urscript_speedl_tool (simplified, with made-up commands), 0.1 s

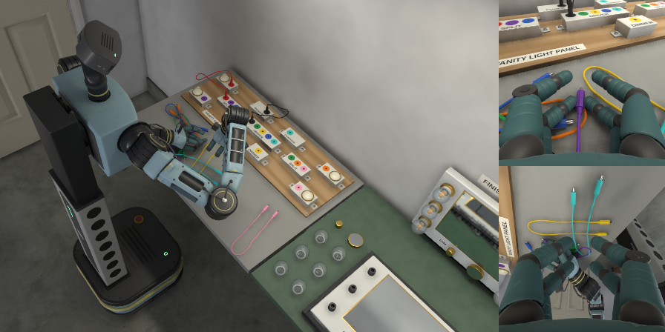R -29 1328 1114, -31 94 14, -44 0 -90, 20, tips 19 -18 131, 19 18 131, -19 18 131, -19 -18 131. L -96 1471 1278, 86 40 31, 33 0 -94, 22, tips 19 19 131, 19 -19 131, -19 -14 129, -19 9 129. Base. Camera 1500, 6 79 61, 100 -7 0

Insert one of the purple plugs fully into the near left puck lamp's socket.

right: speedl(in_tool([-0.021, -0.001, 0.072, 0.00, 0.00, 0.00]), a=5)
right: rq_move(189)
right: set_thumb([0.000, 0.000, 0.000])
right: set_index([0.000, 0.000, 0.000])
right: set_middle([0.000, 0.000, 0.000])
right: set_ring([0.000, 0.000, 0.000])
left: speedl(in_tool([0.042, -0.003, -0.028, 0.00, 0.00, 0.00]), a=5)
left: rq_move(204)
left: set_thumb([0.000, 0.000, 0.000])
left: set_index([0.000, 0.000, 0.000])
left: set_middle([0.000, 0.000, 0.000])
left: set_ring([0.000, 0.000, 0.000])
set_base([0.000, 0.000, 0.00])
